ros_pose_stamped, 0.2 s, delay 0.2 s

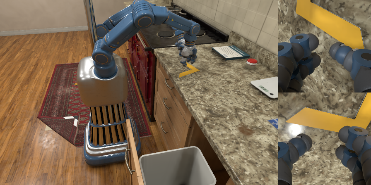R 549 -237 1007, 9 5 -99, 86 50 10, 32, tips 0 -28 117, 15 27 118, -15 27 118. L 612 -92 980, 25 -53 -81, -57 60 -57, 12, tips 0 18 116, 15 -17 117, -15 -17 117. Camera 46 -1188 1548, 15 78 -61, 98 -20 -1
right_pose: {position: {x: 0.5495, y: -0.2368, z: 1.0071}, orientation: {x: 0.498, y: 0.866, z: 0.046, w: 0.025}}
right_gripper: {position: 0.0323}
right_thumb: {thumb_x: 0.0000, thumb_y: -0.0282, thumb_z: 0.1170}
right_index: {index_x: 0.0152, index_y: 0.0267, index_z: 0.1182}
right_middle: {middle_x: -0.0153, middle_y: 0.0268, middle_z: 0.1182}
left_pose: {position: {x: 0.6125, y: -0.0922, z: 0.9799}, orientation: {x: -0.327, y: 0.893, z: -0.309, w: 0.026}}
left_gripper: {position: 0.0119}
left_thumb: {thumb_x: 0.0000, thumb_y: 0.0179, thumb_z: 0.1158}
left_index: {index_x: 0.0152, index_y: -0.0166, index_z: 0.1171}
left_middle: {middle_x: -0.0152, middle_y: -0.0166, middle_z: 0.1171}

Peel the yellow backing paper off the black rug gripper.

right_gripper: {position: 0.1146}
right_thumb: {thumb_x: 0.0000, thumb_y: -0.0711, thumb_z: 0.1164}
right_index: {index_x: 0.0152, index_y: 0.0698, index_z: 0.1175}
right_middle: {middle_x: -0.0153, middle_y: 0.0700, middle_z: 0.1176}
left_pose: {position: {x: 0.6124, y: -0.0922, z: 0.9799}, orientation: {x: -0.328, y: 0.893, z: -0.308, w: 0.027}}
left_gripper: {position: 0.0122}
left_thumb: {thumb_x: 0.0000, thumb_y: 0.0177, thumb_z: 0.1164}
left_index: {index_x: 0.0152, index_y: -0.0169, index_z: 0.1173}
left_middle: {middle_x: -0.0152, middle_y: -0.0169, middle_z: 0.1173}
